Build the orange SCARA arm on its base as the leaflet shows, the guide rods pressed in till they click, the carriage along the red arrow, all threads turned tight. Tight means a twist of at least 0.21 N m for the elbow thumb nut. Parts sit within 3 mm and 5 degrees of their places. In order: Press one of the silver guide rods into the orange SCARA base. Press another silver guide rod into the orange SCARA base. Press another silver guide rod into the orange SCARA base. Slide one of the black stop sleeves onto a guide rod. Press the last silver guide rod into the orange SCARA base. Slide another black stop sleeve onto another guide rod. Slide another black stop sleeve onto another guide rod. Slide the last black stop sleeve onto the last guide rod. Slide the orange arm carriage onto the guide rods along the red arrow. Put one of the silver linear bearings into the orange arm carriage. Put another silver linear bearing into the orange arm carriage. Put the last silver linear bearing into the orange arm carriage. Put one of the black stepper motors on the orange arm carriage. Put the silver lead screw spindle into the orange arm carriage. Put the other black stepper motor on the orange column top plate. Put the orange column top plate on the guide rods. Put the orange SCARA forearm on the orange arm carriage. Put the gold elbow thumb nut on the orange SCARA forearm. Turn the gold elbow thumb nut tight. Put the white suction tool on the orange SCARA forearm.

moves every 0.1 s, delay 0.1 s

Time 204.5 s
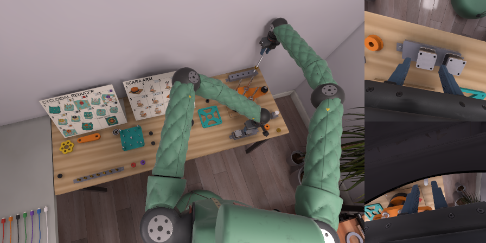C570 R628775469499600500597501526026e646691344 L605814354500600500403500474060e500687360

hold
L500498499
hold
hold
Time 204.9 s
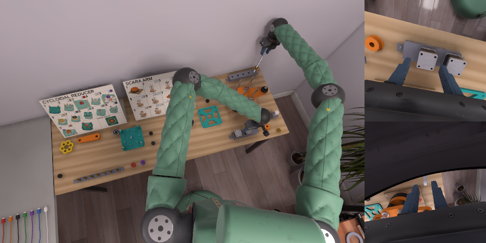C570 R628775469499600500597501526026e646691344 L605814354500600500403500474060e501687360

hold
R500506498500500499500 L497507498
R500516498 L496516497501499500500e505517500
R499525498 L497521498e508520499
R499528498e466535509 L499520499500500500500e507521500
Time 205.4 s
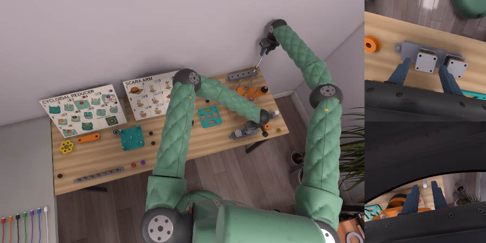C570 R628779469500600500597500526026e644695345 L604819354500600500404500474060e502690360

R499527497e467536508 L499518498
R498517498 L499510499500500500460
R499516495 L498506498501500500460
R499510496 L499500498501500500460
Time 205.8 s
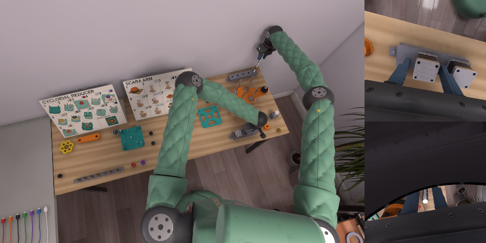C570 R628791470500600500597500526026e641702346 L604826354500600500404500474059e503694360

R499503496 L500498498500500500460
L500498499500500500490
R499497497 L499498499500500500490
R498498497500500499474 L499498499500500500490
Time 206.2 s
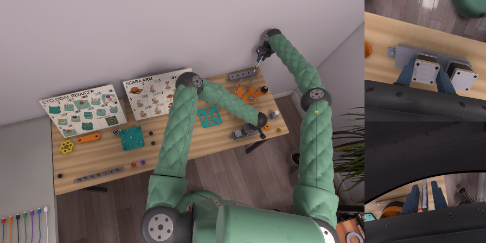C570 R628793469500600500597500526026e641703346 L604826354500600501403500474042e504694360

hold
R499497497
hold
hold
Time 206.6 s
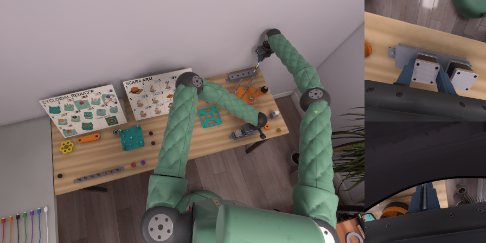C570 R628794469501600500597500526009e641703346 L604826354500600500403500474042e504694360

hold
hold
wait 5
L499489499
L499477499
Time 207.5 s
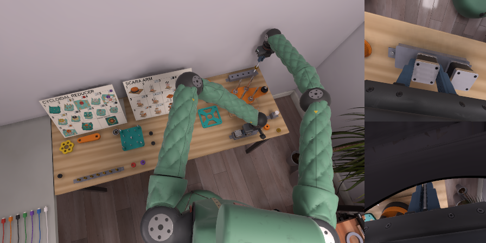C570 R628794469501600499597500526009e641703346 L604825354500600500403500474042e503693360

L499462499
L497452500
L489449505e481473501
L480450510e473473501
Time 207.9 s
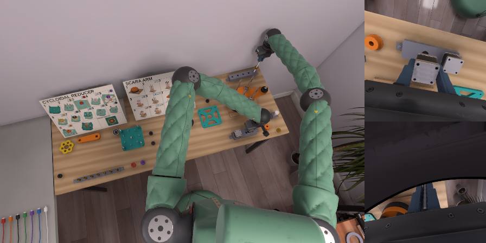C570 R628793469501600500597500526009e641703346 L602808354500600501403500474042e498682360

L474452516e466476501
L471455519e464480500
L470457523e463482499
L472458525e466485498
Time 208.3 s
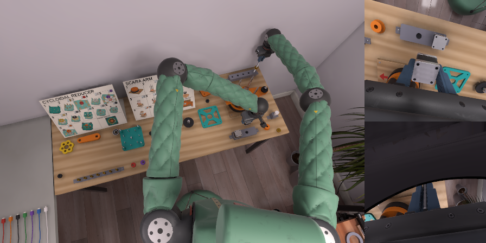C570 R628794469501600500597499526009e641703346 L591790362500600500403500474042e483669359

L473459528500500500500e469486497
L474461531e471488496
L477462535
L480464537
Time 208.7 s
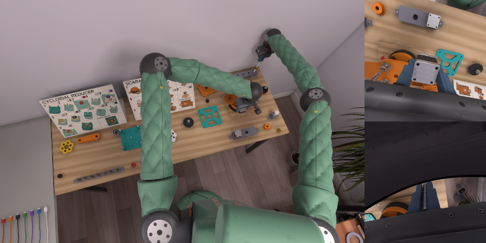C570 R628794469500600500597500526009e641703346 L581774376500600500403500474042e469660357

L483468542
L486476545
L490493545
L494512542
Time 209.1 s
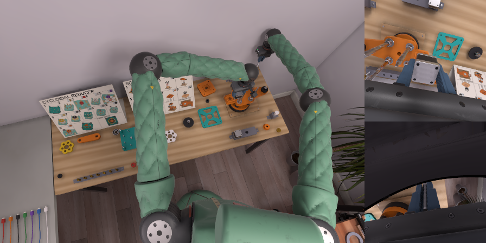C570 R628793469501600500597499526009e641703346 L575765395500600500403500474042e464660356

L497534528e515533509
L498546514
L499550503
L499547499
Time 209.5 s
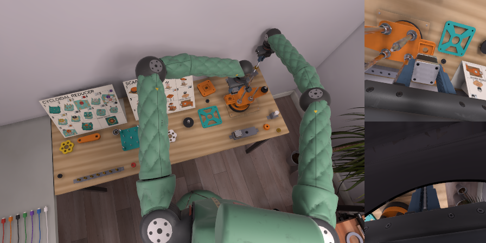C570 R628794469501600499597500526009e641703346 L574783403500600500403500474042e468671359

L500534498
L499522498
L499508498
hold
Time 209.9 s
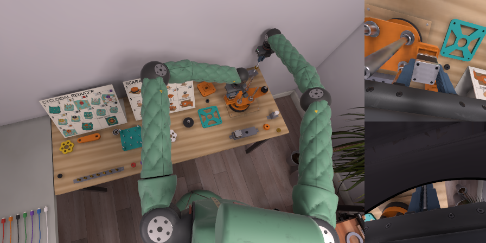C570 R628794469501600499597500526009e641702346 L574794403500600500403500474042e470678360

hold
hold
L499498499
L499500499
L499502499
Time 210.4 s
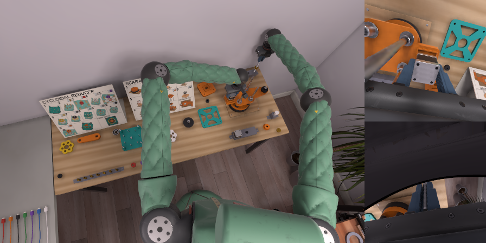C570 R628794469501600500597500526009e641703346 L575794403500600500403500474042e470678361

L499503499
L499503499
L499503499
L499503498
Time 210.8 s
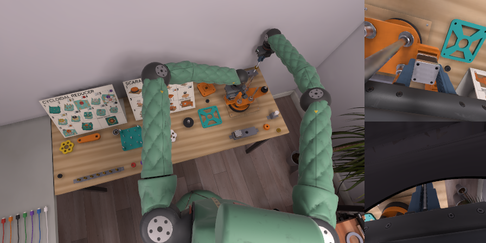C570 R628794469501600500597500526009e641703346 L575796403500600500403500474042e470680361

L499503498
L499503499
L499503499
L499503499
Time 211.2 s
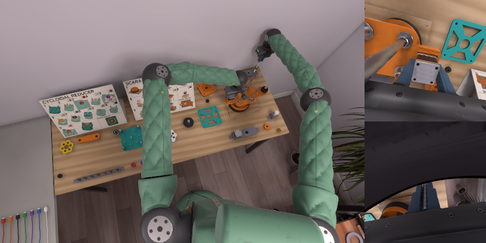C570 R628794469501600500597500526009e641703346 L575799403500600500403500474042e471681361

L499502499
L499502499
hold
hold
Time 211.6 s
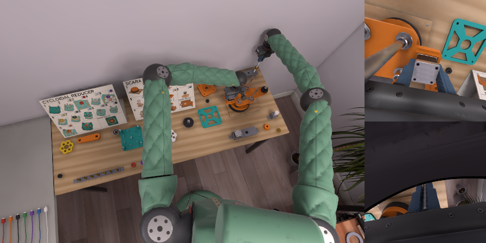C570 R628793469501600500597500526009e641703346 L575800403500600500403500474042e471682361

L499498499
hold
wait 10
R499487497 L499498499500500500514
R499477497
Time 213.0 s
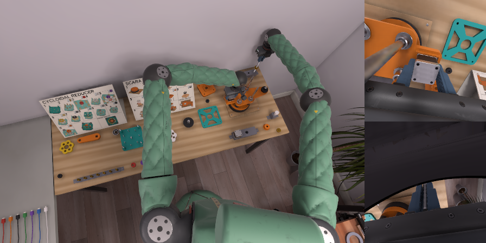C570 R628793469501600499597500526009e642702346 L575800403500600500403500474042e471682361

R499465497
R500459495
R503455486e507482498
R506455473e522473492 L499497498
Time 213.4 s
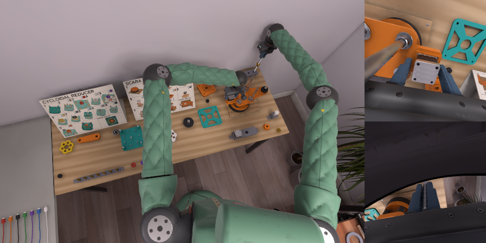C570 R629780469501600500597499526009e649691343 L575800403500600500403500474056e471682361

R508457464e532471484 L499491498
R506459458500500501500e534474482 L499481498
R503462455e532477481 L498467499
R499464455e528478479 L497459497
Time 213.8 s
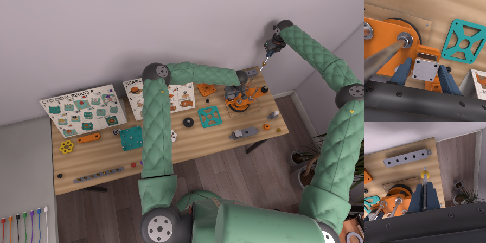C570 R632763453501600501597499526009e670674331 L575795403500600500403500474056e469678360

R494466456 L489464488
R490466456 L481477474500499500504
R483467457 L476493463
R477467457e509482488 L477506455
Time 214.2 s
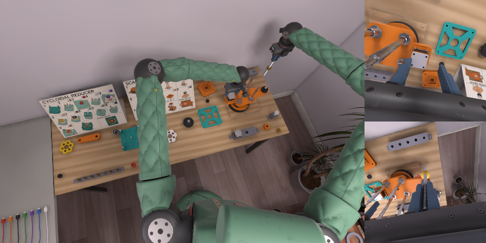C570 R629750435500600501597499526009e683663320 L570783395500600501404500473060e460669358

R472471461 L483515452
R467474464 L490518451
R459481466e493490503 L500521450e508510503
R455489470e486492509 L510521453499501500500e518512505
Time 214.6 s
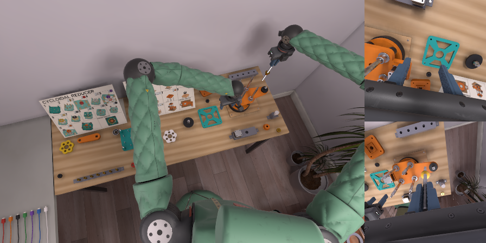C570 R617738419500600501597499526009e686654315 L564789375500600501404500473060e457669357

R454503476e482499515 L520522456e528517506
R456518480e480508519 L527523460e535521508
R466532487e482516521 L534524465e541524507
R479538492e485521520 L537525471e543526506
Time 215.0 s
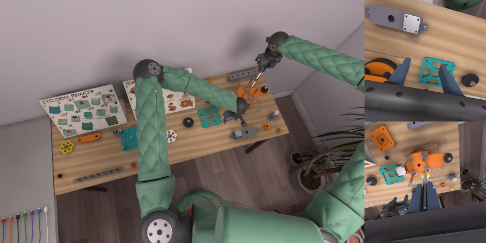C570 R599742410500600500597499526009e681654319 L573799358500600500403500474060e471674360

R491533496 L534528477e540530505
R495522497 L529529482e536529503
R497508498 L516524489
L506518494
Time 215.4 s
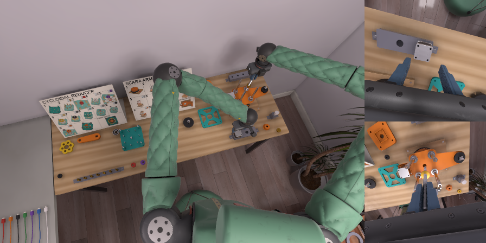C570 R596755409500600500597500526009e679658322 L587812350500600500403499474060e485684361

L500508498
hold
hold
hold
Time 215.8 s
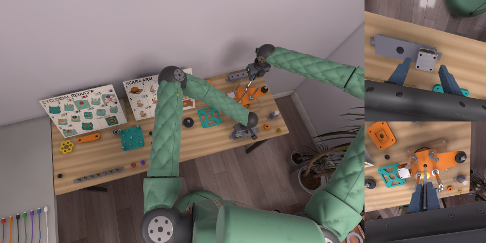C570 R595755409500600500597500526009e679658322 L587815349500600500403500474060e486686361

hold
L499499499
hold
L498499499
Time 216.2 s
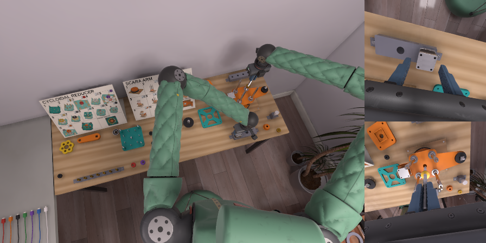C570 R596755409500600500597500526009e679658322 L588815349500600500403500474060e486686361

hold
hold
hold
R499502498
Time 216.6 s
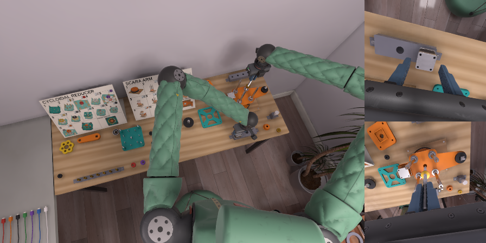C570 R596755409500600500597500526009e679658322 L587815349500600500403500474060e486686361

R499507498
R499510498
R498510498
R498511499
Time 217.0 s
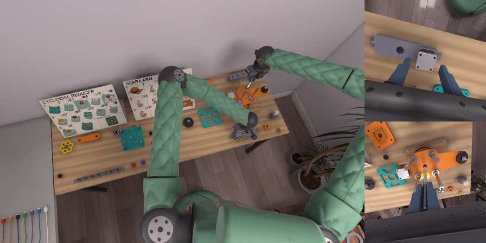C570 R596760409500600500597500526009e679661322 L588815349500600500403500474060e486686361

R499513499
R499515499
R499515499e492512509
R499520499
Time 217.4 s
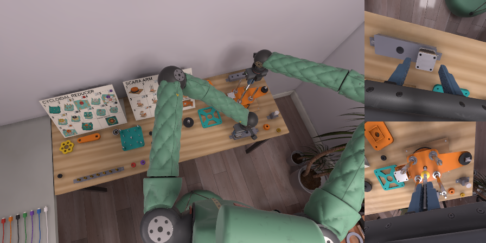C570 R596767409500600500597500526009e678664324 L587815349500600500403500474060e486686361

R499523498
R499522498
R499515499
R499506499
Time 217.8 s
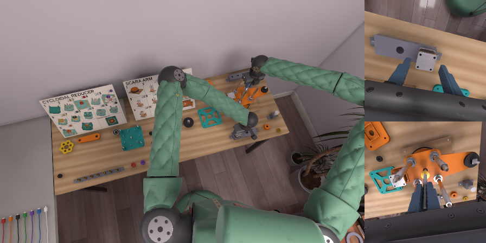C570 R596776409500600500597500526009e678669326 L587815349500600500403500474060e486686361

hold
hold
hold
R499498499
R499500499
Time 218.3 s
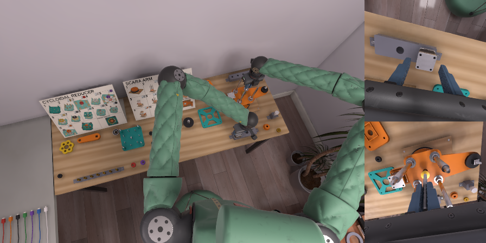C570 R596776408500600500597500526009e678669326 L587815349500600500403500474060e486686361

R499502499
R499503499
R499503499e492507507
R499503499
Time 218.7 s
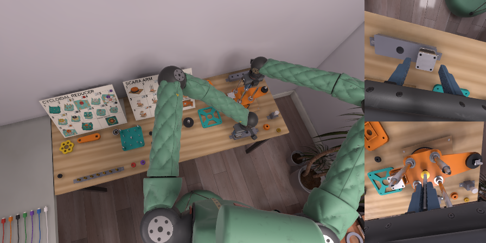C570 R596778409500600500597500526009e677670326 L587815349500600500403500474060e486686361

R499503499
R499504498
R499503499 L499499499
R499503499
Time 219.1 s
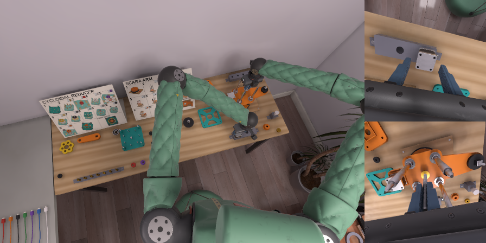C570 R596780409500600500597500526009e677671327 L587815349500600500403500474060e486686361

R499503499
R499504499
R499503499
R499504498
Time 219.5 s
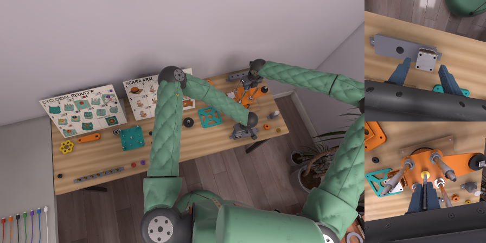C570 R596783409500600500597500526009e677672327 L587815349500600500403500474060e486686361

R499503499
R499503499
hold
R499498499
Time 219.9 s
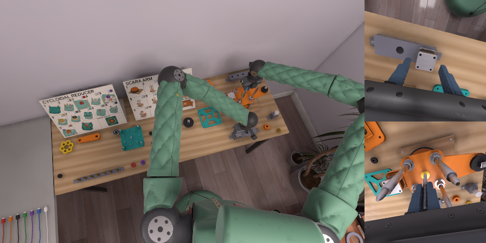C570 R596784409500600500597500526009e676673327 L587815349500600500403500474060e486686361

hold
hold
hold
hold
hold
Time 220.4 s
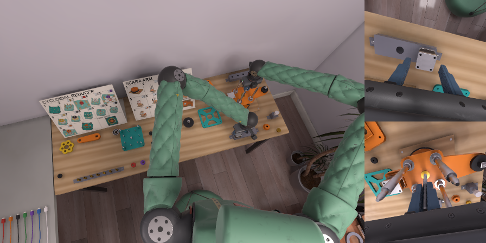C570 R596784409500600500597500526009e677673327 L587815349500600500403500474060e486686361

R499498498500500500515 L499500499
L498507498
L498514498
L498518498
R498499499 L499518499
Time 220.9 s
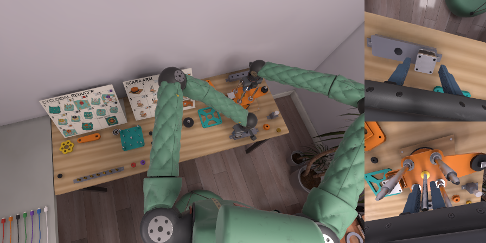C570 R596784409500600500597500526024e677673327 L587820349500600500403500474060e487690362

L499515499
R499497499 L499511499500500500460
R499488499 L499505499500500499460
R499478499 L499501499500500499460
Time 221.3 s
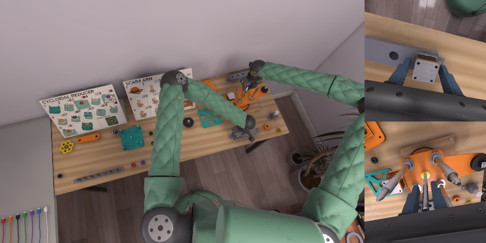C570 R596784409500600500597500526024e677673327 L587826349500600500403500474044e487694362

R499466499 L499498499501500500490
R498457499e498485498 L499498499501500500490
R495450501e495481499 L499498499500500500490
R489452504500499499540e488483504
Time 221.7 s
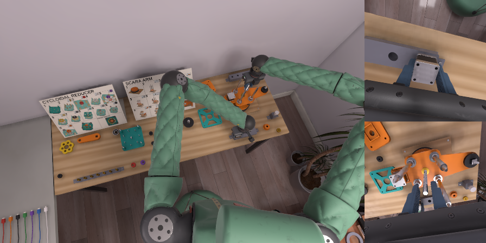C570 R595769409500600500597500526024e678664324 L587826349500600500403500474042e487694362

R474466513500498499540e475494515
R459485520500496500540e461506527
R452504523500495500521e454515532
R452514524500495500500e452521532
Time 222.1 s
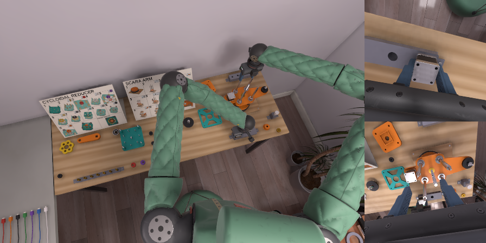C570 R583758415500600500595500530067e666662331 L587826349500600500403500474042e487694362

R455523522500495500500e453528530
R457527520501495500500e453532528
R459531519501495500500e452534526
R462535518501495500500e452537524
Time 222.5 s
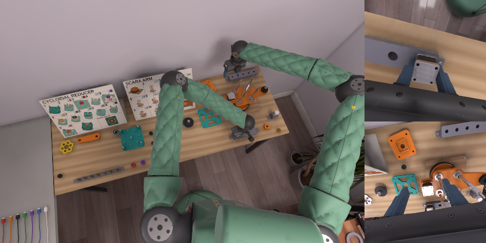C570 R565769425500600500593500537070e648671342 L587826349500600500403500474042e488694362

R465539517501495500500e453539521
R467541516501496500500
R470544514501497500500
R474546512501497500500
